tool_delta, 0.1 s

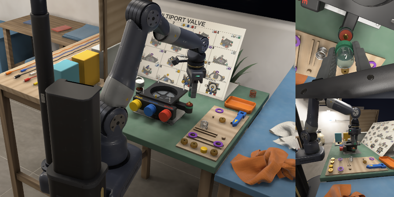R 221 739 1422, 0 100 0, -9 0 100, 30. Base. Camera 870, 2 48 88, 100 -4 0

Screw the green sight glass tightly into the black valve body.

R506504504500500467494 B500500500
